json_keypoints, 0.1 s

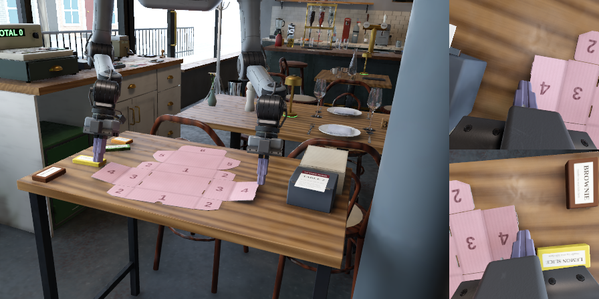R 403 -200 866, 33 -8 -94, -21 -98 1, 0. L 509 297 866, 34 -7 -94, -21 -98 0, 0. Camera 1478 181 1305, -94 1 -34, -1 100 5
{"right": {"points": [364.1, -190.3, 979.0, 405.5, -189.8, 865.9, 401.3, -209.4, 866.1]}, "left": {"points": [469.0, 305.7, 978.7, 507.3, 287.4, 866.0, 511.4, 307.0, 866.0]}}

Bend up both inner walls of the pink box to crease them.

{"right": {"points": [362.3, -194.7, 954.4, 403.9, -194.0, 841.4, 399.7, -213.5, 841.5]}, "left": {"points": [469.9, 311.2, 954.1, 508.2, 292.6, 841.4, 512.4, 312.2, 841.4]}}
